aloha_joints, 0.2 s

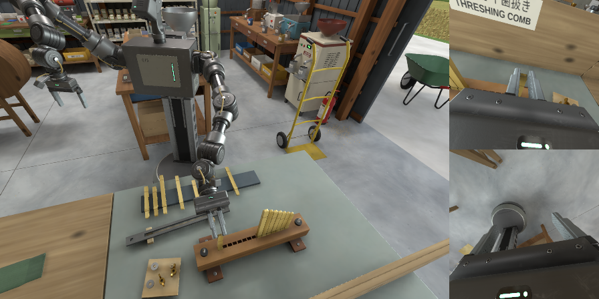R joints -24 144 28 128 -51 32 165, 409 -333 270, 0 0 -100, 0 -100 0, 110. L joints 82 24 -102 40 -11 -36 111, 898 412 162, 88 37 -30, 39 -92 -1, 17. Torso joints 709. Base. Camera 1182 439 769, -74 -5 -67, -9 100 3
[1.428, 0.418, -1.777, 0.706, -0.197, -0.634, 1.945, 0.15, -0.414, 2.520, 0.494, 2.230, -0.888, 0.554, 2.875, 1.00, 0.709, 0.000, 0.000, 0.000]

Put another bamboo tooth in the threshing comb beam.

[1.427, 0.417, -1.777, 0.706, -0.197, -0.634, 1.945, 0.27, -0.414, 2.520, 0.494, 2.230, -0.888, 0.554, 2.875, 1.00, 0.709, 0.000, 0.000, 0.000]
